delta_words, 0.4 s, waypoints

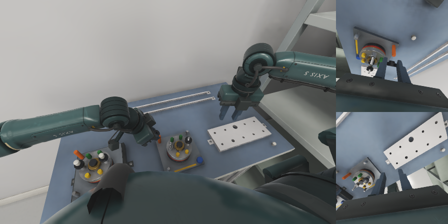R 215 360 305, 0 100 0, 100 0 -4, 35. L -52 419 270, 35 89 29, -49 -9 87, 26. Base. Camera 530, 0 74 67, 100 0 0

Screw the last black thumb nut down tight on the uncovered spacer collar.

R right 0 tipaway 0 L right 29 up 11 near 19 tipaway 6 ccw 1 tipright 15 close 25 B500500500
